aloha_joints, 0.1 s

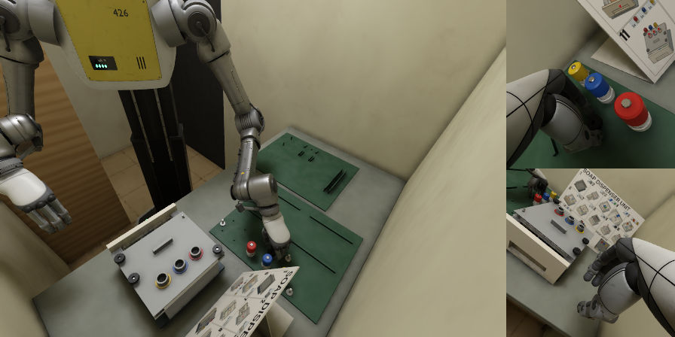R joints 2 24 -21 136 31 -83 -2, 466 -164 213, 6 6 -100, 73 68 9, 33, tips 15 26 135, 25 75 135, 6 76 135, -11 76 131. L joints 1 28 -16 93 2 -57 44, 553 414 23, 0 0 -100, -94 -34 0, 14, tips 15 -30 134, 16 -74 135, 7 -47 80, -11 -44 71. Torso joints 927. Base. Camera 916 234 752, -72 18 -67, 19 98 6
[0.014, 0.484, -0.279, 1.619, 0.033, -0.992, 0.767, 0.14, 0.015, -0.030, 0.134, 0.016, -0.074, 0.135, 0.007, -0.047, 0.080, -0.011, -0.044, 0.071, 0.030, 0.423, -0.367, 2.379, 0.534, -1.448, -0.039, 0.32, 0.015, 0.026, 0.135, 0.025, 0.075, 0.135, 0.006, 0.076, 0.135, -0.011, 0.076, 0.131, 0.927, 0.000, 0.000, 0.000]

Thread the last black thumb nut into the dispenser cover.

[0.015, 0.483, -0.280, 1.616, 0.037, -0.993, 0.766, 0.08, 0.016, -0.034, 0.134, 0.017, -0.069, 0.135, 0.007, -0.047, 0.080, -0.011, -0.044, 0.072, 0.030, 0.423, -0.367, 2.379, 0.534, -1.448, -0.039, 0.32, 0.015, 0.026, 0.135, 0.025, 0.075, 0.135, 0.006, 0.075, 0.135, -0.011, 0.076, 0.131, 0.927, 0.000, 0.000, 0.000]
